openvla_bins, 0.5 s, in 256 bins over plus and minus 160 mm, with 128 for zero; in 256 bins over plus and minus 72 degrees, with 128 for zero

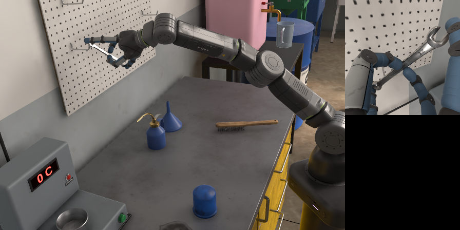R -223 -210 1248, -80 22 56, -3 91 -40, 8, tips 0 -11 133, 93 0 144, 0 12 133, -98 0 141. Camera 1694, -7 -87 -48

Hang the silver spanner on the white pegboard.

122 132 133 128 128 128 0 128 128 128 128 128 128 128 128 128 128 128 128
